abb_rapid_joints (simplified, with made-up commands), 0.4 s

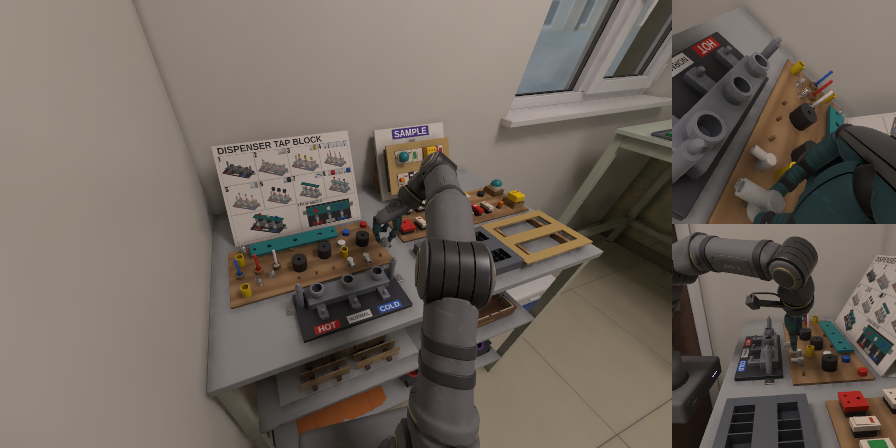R joints 17 32 -9 64 39 99 -112, 494 -83 93, 0 0 -100, 6 100 0, 5, tips 13 27 105, 13 52 106, 5 37 59. Torso joints 413. Camera 25 141 538, 77 -15 -62, -20 -98 0
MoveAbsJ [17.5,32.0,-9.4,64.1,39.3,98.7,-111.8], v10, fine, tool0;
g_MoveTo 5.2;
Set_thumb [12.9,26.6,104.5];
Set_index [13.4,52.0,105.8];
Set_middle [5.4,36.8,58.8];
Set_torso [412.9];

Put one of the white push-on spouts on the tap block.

MoveAbsJ [16.4,6.8,-10.4,94.5,35.8,93.0,-112.9], v400, fine, tool0;
g_MoveTo 0.0;
Set_thumb [13.5,31.0,103.5];
Set_index [13.9,47.5,104.7];
Set_middle [5.3,36.7,58.6];
